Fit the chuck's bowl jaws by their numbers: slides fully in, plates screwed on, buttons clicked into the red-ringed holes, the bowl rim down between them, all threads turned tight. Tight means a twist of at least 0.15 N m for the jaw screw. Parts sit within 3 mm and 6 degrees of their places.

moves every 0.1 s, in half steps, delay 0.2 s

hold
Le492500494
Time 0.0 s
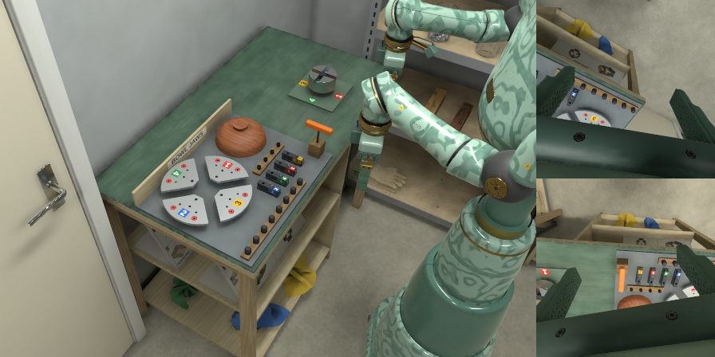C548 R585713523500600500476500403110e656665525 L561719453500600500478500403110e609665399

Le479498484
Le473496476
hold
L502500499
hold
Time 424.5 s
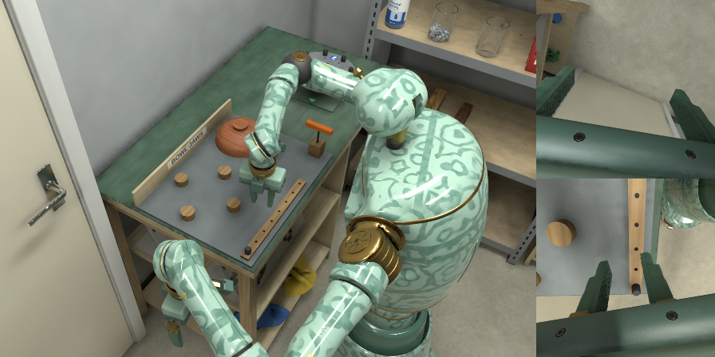C548 R501772466501600501594499467035e524710533 L465758380500600499468499405110e512731332

R467536416
R478528438
R485516460
R492508481
hold
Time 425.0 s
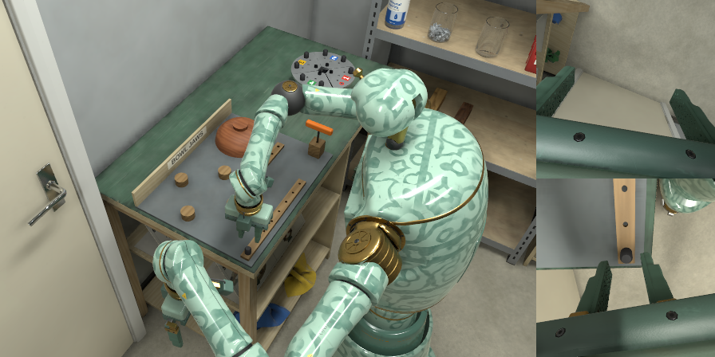C548 R495780447501600500594499467035e519717514 L465759379500600499468499405110e512731332

hold
hold
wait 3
R501510502
R501522502
R501536502
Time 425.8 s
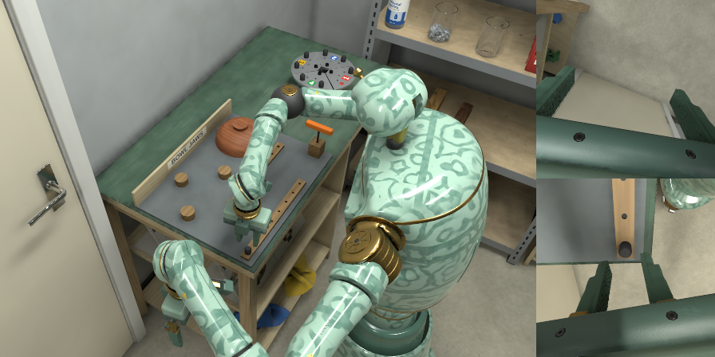C548 R494780446500600500594500467035e519717513 L465759380500600500468499405110e512731332

R500544500
R502540499
R502528499
R503514500
hold
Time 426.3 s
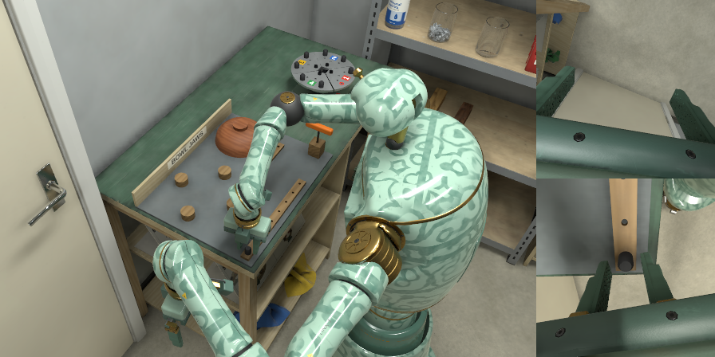C548 R494790446501600500594499467035e519723513 L465759380500600500468499405110e512731332

hold
R500500500500500500465
hold
hold
hold
hold
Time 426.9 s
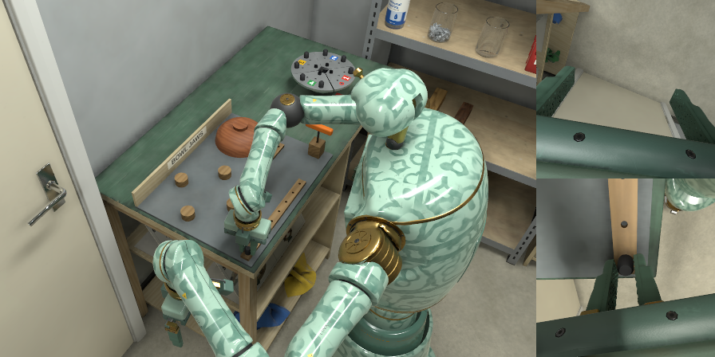C548 R494791446500600500594500467017e519725513 L465759380500600500468499405110e512731332

hold
R501486502
R504472505
R513458525
R525452552
R537448576
R544450588500500500500
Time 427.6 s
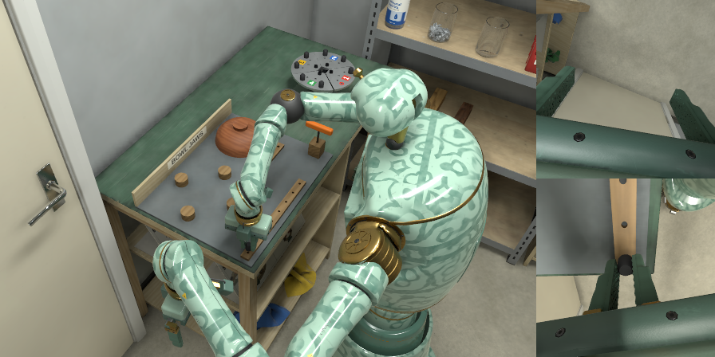C548 R495787448500600500594500467017e519721515 L465759379500600500468500405110e512731332

R545450592e532464598
R546450594e538466593
R546450594
R546452594
R546450594
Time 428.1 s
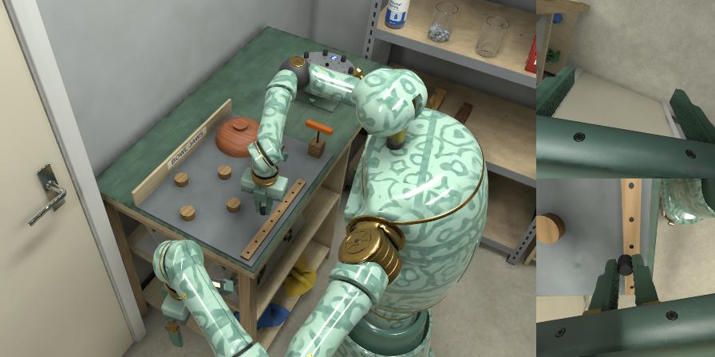C548 R505774470499600499594501467017e526711539 L465759380500600500468500405110e512731332

R546452594
R546456594
R547462596
R550468599
R550474601
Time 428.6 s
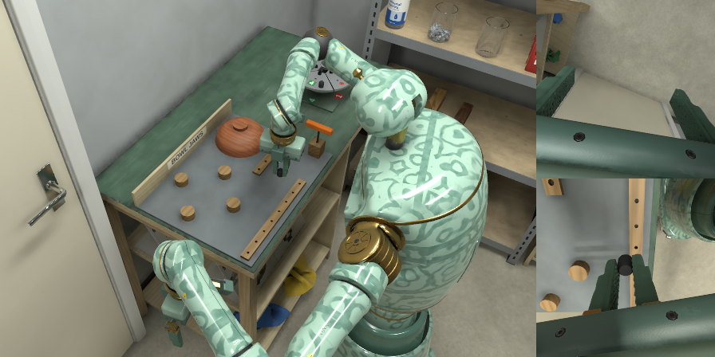C548 R517762494499600499594501467017e542703562 L465758380500600500468500405110e512731332

R551482603
R551488603
R551494603
R551498603
R551500603
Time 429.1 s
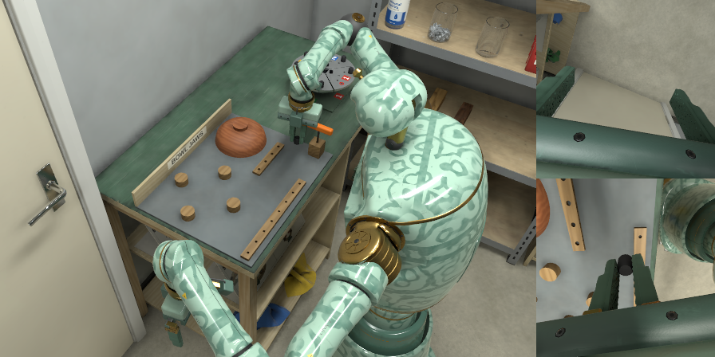C548 R529756520499600499594501467017e570704580 L465759380500600500468500405110e512731332

R551500603
R551500603
R549500604
R549500604
R552502605
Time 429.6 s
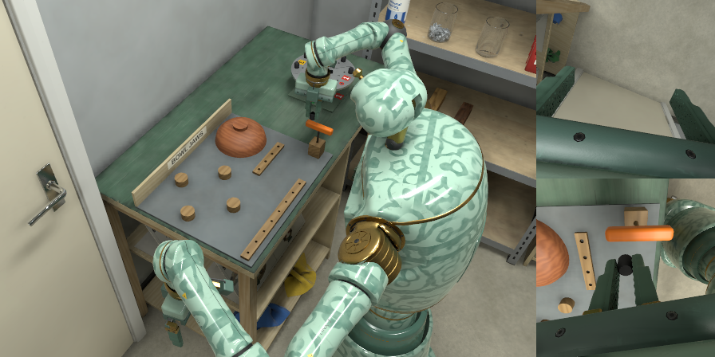C548 R541755546499600499594501467017e600713587 L465758380500600500468500405110e512731332

R552502605
R552502605
R551504603
R551508603
R549514604
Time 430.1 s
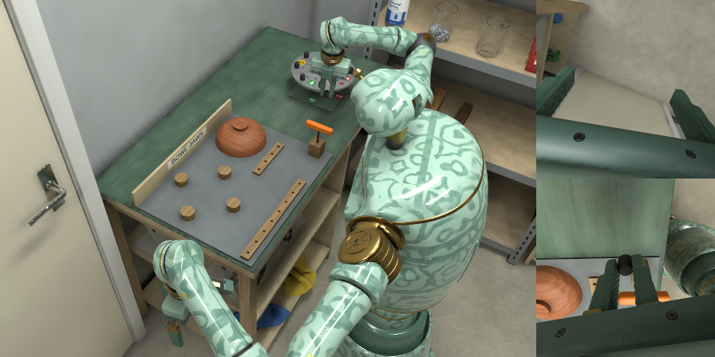C548 R554756573499600500594501467017e623722583 L465758380500600500468500405110e512731332

R550522601e533524483 Le502500499
R546528594503500500500
R542528582
R531524560
R519516536
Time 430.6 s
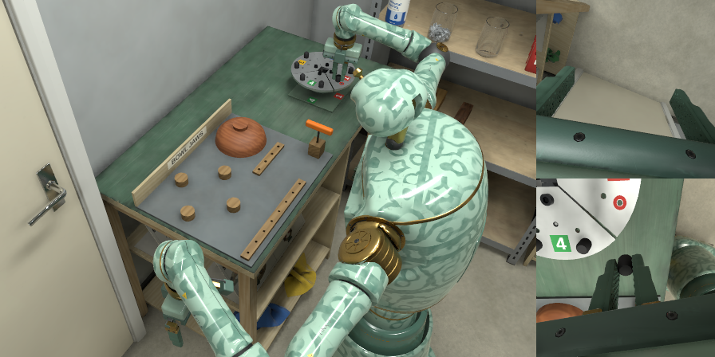C548 R566760598498600500594501467017e632727579 L465758380500600500468499405110e512731332

R510508518
hold
hold
hold
hold
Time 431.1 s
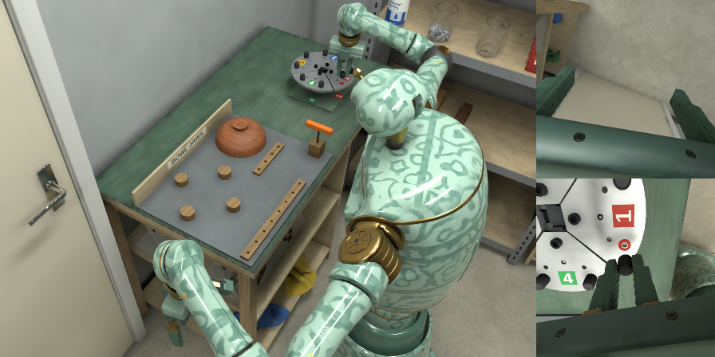C548 R570764607499600501594502467017e634728578 L465758380500600500468499405110e512731332

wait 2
R504510505
R505520509
R505528512
R504528507e502518496
R501524502e505514496
R500516500e505508496
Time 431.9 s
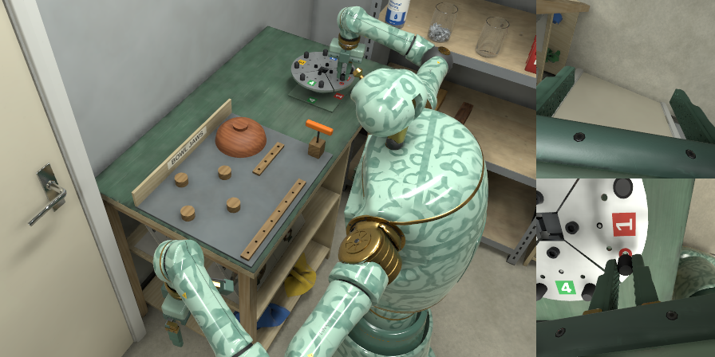C548 R571768609499600500594501467017e634729577 L465758380500600500468499405110e512731332

R500508500
hold
hold
hold
R502506499
R502512499
